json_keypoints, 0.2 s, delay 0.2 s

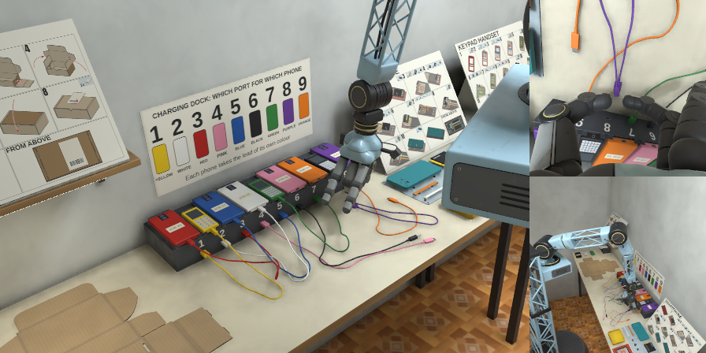R 565 -361 59, 11 5 -99, 1 100 5, 16, tips 0 -22 157, 30 122 159, 0 18 159, -30 125 157. Base. Camera 17 808 822, 52 -71 -48, -83 -55 -8
{"arm": {"points": [552.0, -367.0, 178.5, 564.8, -379.1, 58.4, 565.2, -343.1, 60.2], "thumb": [0.0, -21.5, 157.5], "index": [30.3, 122.2, 159.3], "middle": [0.0, 17.8, 159.4], "ring": [-30.3, 124.9, 156.9]}, "base": [0.0, 0.0, 0.000]}

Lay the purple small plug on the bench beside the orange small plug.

{"arm": {"points": [548.7, -367.7, 141.1, 562.3, -377.2, 21.2, 561.8, -346.2, 22.8], "thumb": [0.0, -19.8, 158.3], "index": [30.3, 124.8, 156.7], "middle": [0.0, 17.0, 160.5], "ring": [-30.3, 124.3, 157.0]}}
